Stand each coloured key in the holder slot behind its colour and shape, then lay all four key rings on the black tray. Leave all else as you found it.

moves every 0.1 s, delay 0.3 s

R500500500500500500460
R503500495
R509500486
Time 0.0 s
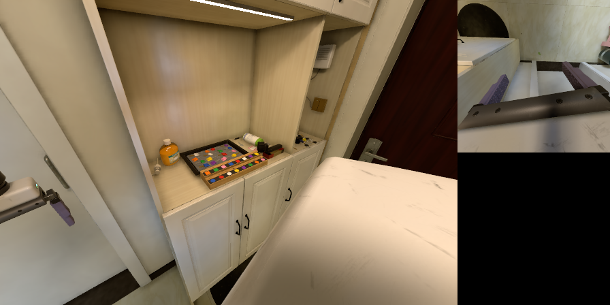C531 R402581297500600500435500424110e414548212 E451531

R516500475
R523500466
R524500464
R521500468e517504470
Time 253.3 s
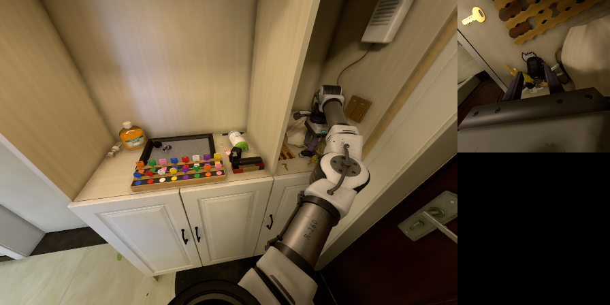C538 R594604397503600504502496600042e563564311 E488538

R499501500498500491500
R500502500498500491500
R500501500499500492500
R500502500499500494500
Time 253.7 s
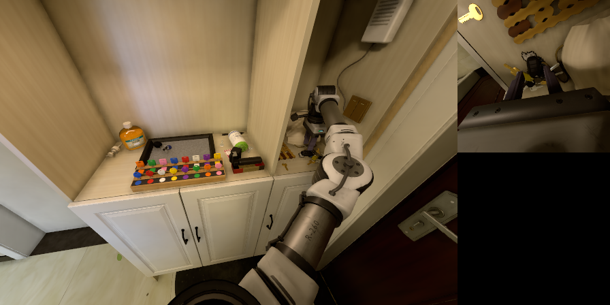C538 R594605397511599502502498600040e564563310 E488538

R500504500
R499508500500500499500
R499514500500500499500
R499518500
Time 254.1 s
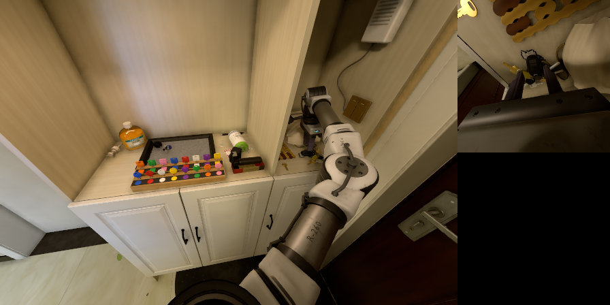C538 R594605397520598500502499600040e564563309 E488538

R500518500
R500514500
R500509500
R500505500
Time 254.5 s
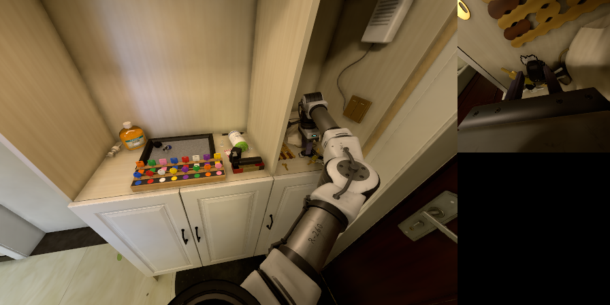C538 R594612397521598500502499600040e566565308 E488538

R500502500
hold
hold
R500500500500500500460
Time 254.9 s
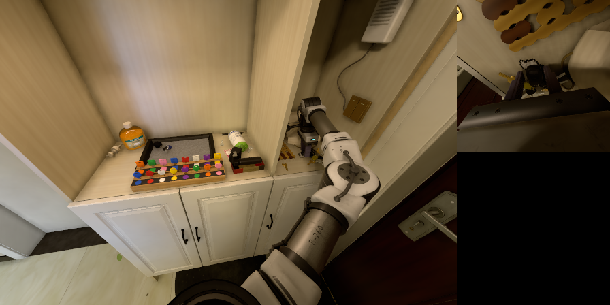C538 R594614397521598500502499600040e567567308 E488538

hold
hold
hold
hold
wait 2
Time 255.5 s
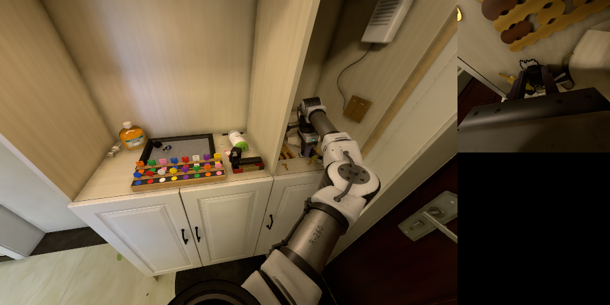C538 R594615397521598500502499600031e567567308 E488538

hold
R500497500
R501493500
R502487500
R504483500
R506479500
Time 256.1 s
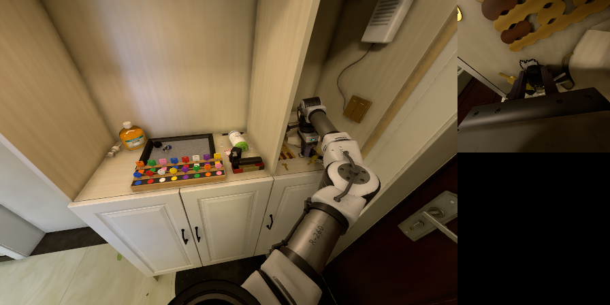C538 R594614397521598500502499600031e567566308 E488538

R508474499
R509468500
R509464501
R508462499
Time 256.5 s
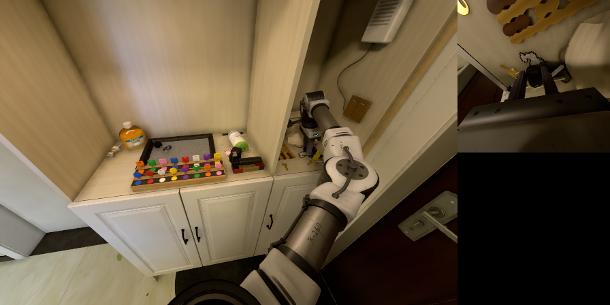C538 R596607397521598500502499600031e564562309 E488538

R505462493
R505466484
R505473476
R505482473
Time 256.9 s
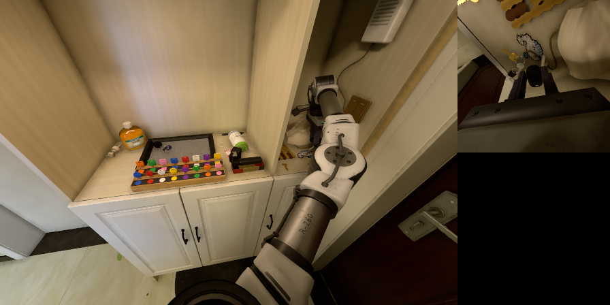C538 R599592396520598500502499600031e558556313 E488538

R504489475
R503495482
R502498489
R500499495
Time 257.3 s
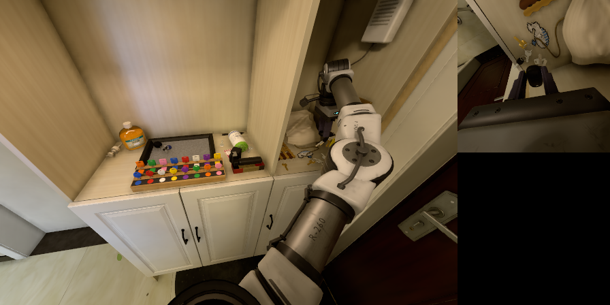C538 R601582387521598500502499600031e566551302 E488538

hold
hold
hold
hold
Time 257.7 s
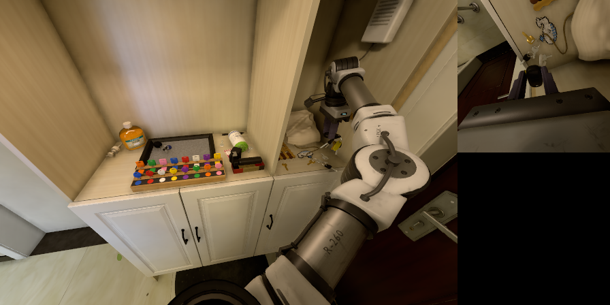C538 R602581383521598500502499600031e568550299 E488538

hold
hold
hold
hold
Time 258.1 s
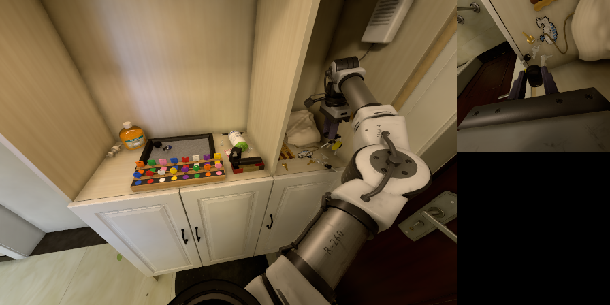C538 R602581383521598500502499600031e568550299 E488538

hold
hold
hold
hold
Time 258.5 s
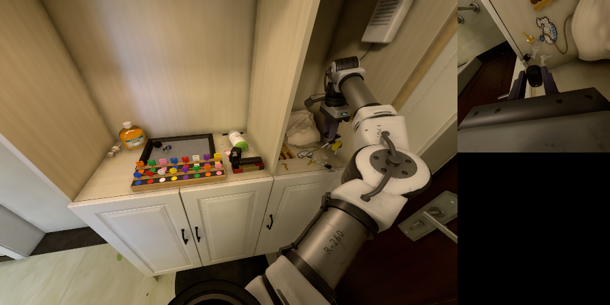C538 R602581383521598500502499600031e568550299 E488538

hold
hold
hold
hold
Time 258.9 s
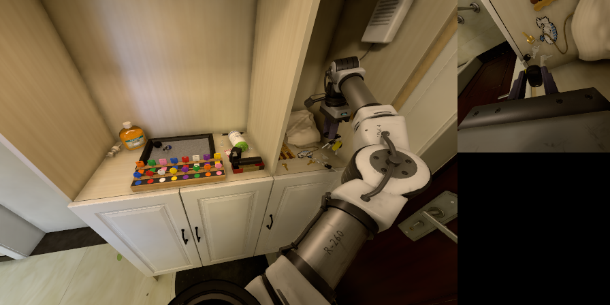C538 R602581383521598500502499600031e568550299 E488538

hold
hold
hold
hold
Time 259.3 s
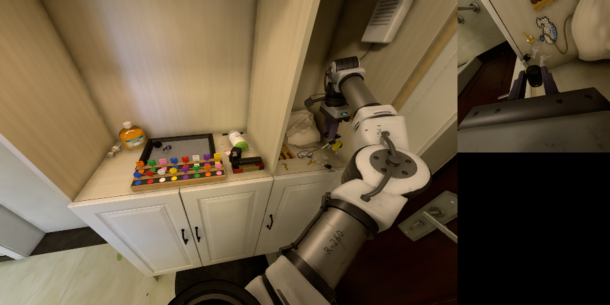C538 R602581383521598500502499600031e568550299 E488538

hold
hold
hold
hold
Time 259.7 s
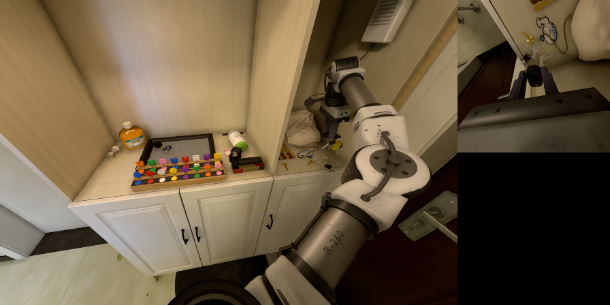C538 R602581383521598500502499600031e568550299 E488538

R499499498501500500500
R498499495503500499500
R496497488505499499500
R492496481506499499500
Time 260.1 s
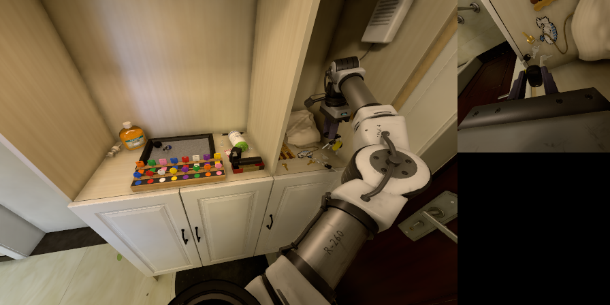C538 R601581383521598500502499600031e568550298 E488538

R487494472506499499500
R481493465506498499500
R475492459506498499500
R469491456505498499500e514497448
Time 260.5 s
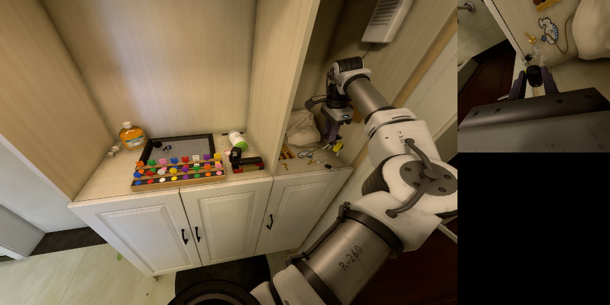C538 R599580378523597508501492600031e576548284 E488538

R462490459504498500500
R456490464503498500500
R450490472503499500500e502499478
R446490479502499499500e501500492
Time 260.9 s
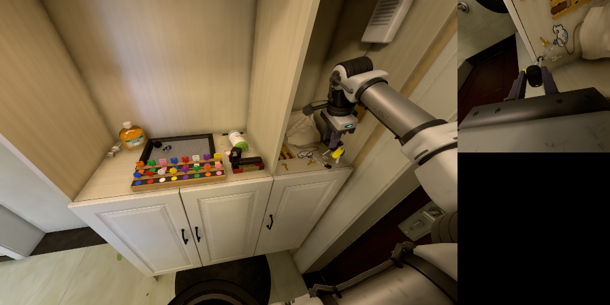C538 R586576359524595517497483598031e582547263 E488538

R443490486501498500500e499500505
R442491493501498500500e498500516
R441492498501498500500e496499525
R441492503e493498535
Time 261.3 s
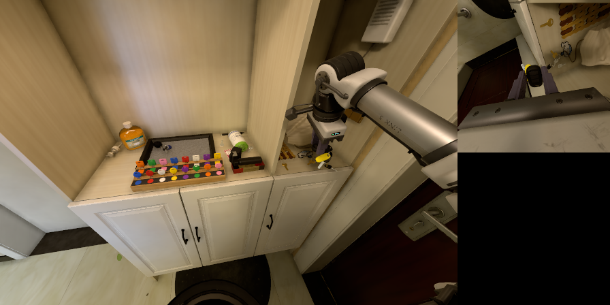C538 R568572350525594521495479598031e582546257 E488538

R441493508500499500500e490498543
R442494512500499500500e485497548
R443495516500498500500e479491546
R444496519500498500500e475491547
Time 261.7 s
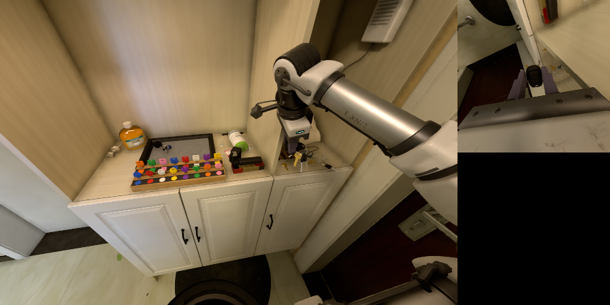C538 R544569349525594523493478597031e579545271 E488538

R445497522500498500500e471491547
R446499524
R447501526499499500500
R448503528499498500500
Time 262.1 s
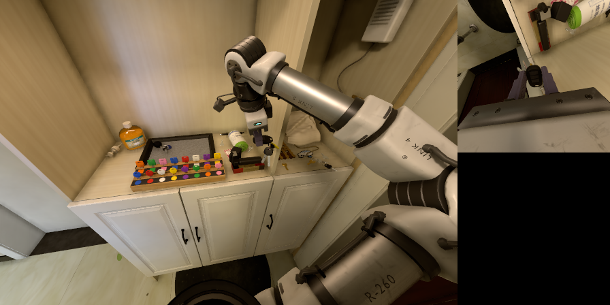C538 R520567356525594523491479597031e570542290 E488538

R449506530499498500500
R450509531498498500500
R452513531498498501500
R454517532498498501500
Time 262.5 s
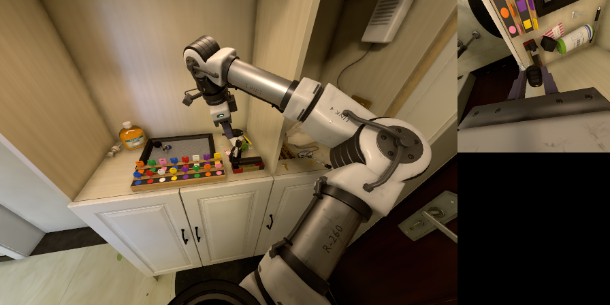C538 R499568367525594522489481597031e553538307 E488538

R457522533497498501500
R459524533496498501500
R464525530494498501500
R469524526493498502500
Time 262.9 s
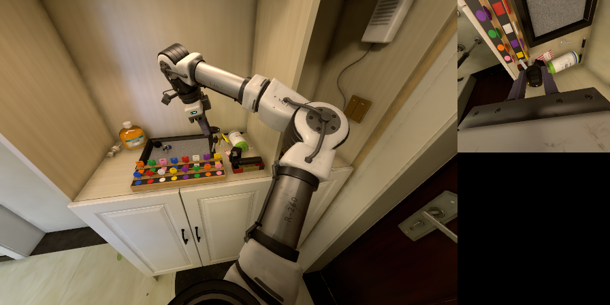C538 R479574380524595518487484598031e535540321 E488538

R476520521493498502500
R483516517493498502500
R489511512495498501500
R494507507497499501500
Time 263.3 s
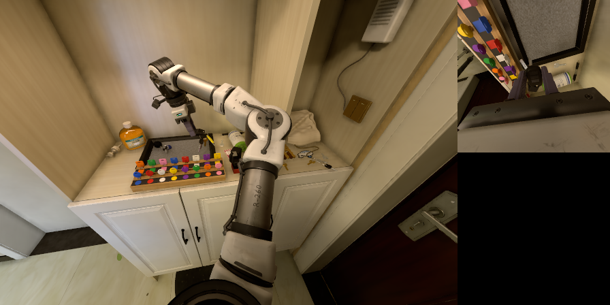C538 R464583391522597510485493599031e519547330 E488538

R497503503
R499501501500500500500
hold
hold
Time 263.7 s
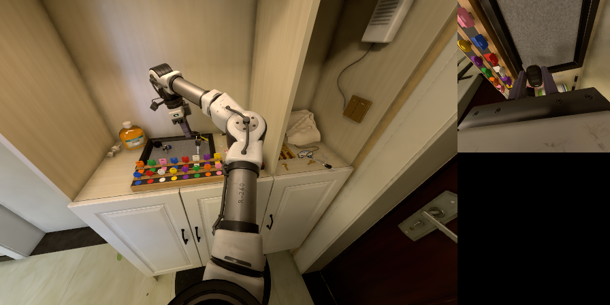C538 R460588395520598504483500599031e513550332 E488538

hold
R497501500
R493502499
R485506497
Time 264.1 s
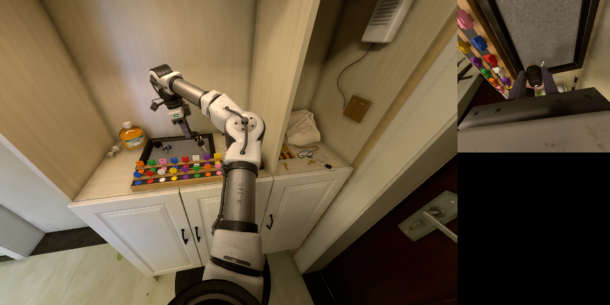C538 R460588395520598504483499599031e513550332 E488538

R478508496
R470509495
R465509495
R464510494
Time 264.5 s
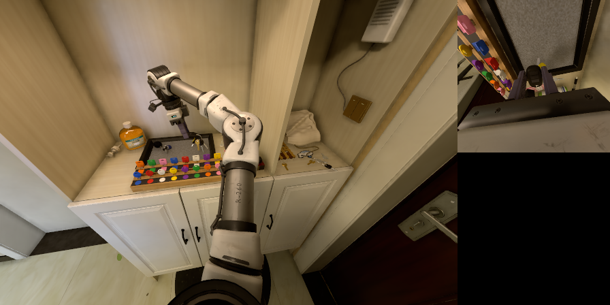C538 R456589395520598504483499599031e509551333 E488538

R465511494
R469514495
R472516495
R475518496
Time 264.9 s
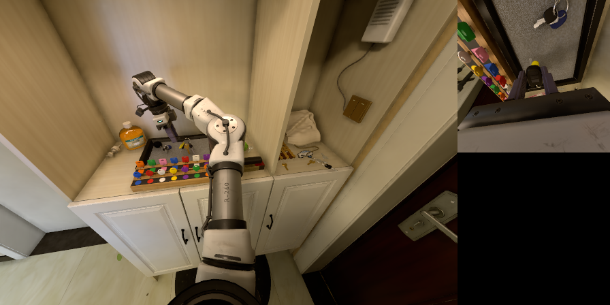C538 R442593392520598504483500599031e498553335 E488538

R477519496
R482519497
R485518497
R488517498
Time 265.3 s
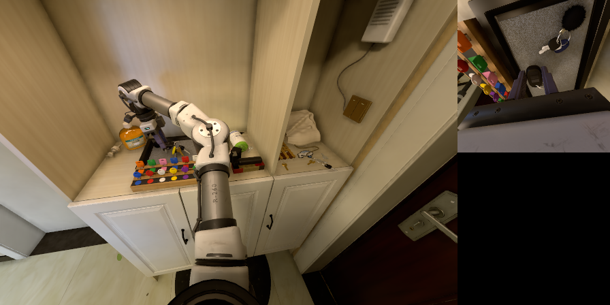C538 R430600390520598504483499599031e490557335 E488538

R490516499
R493513499
R494512499
R496510499
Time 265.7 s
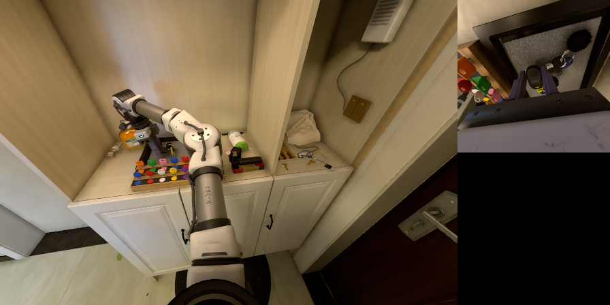C538 R425607389521598504483499599031e486560336 E488538

R497508500
R499505500
R500503500
hold
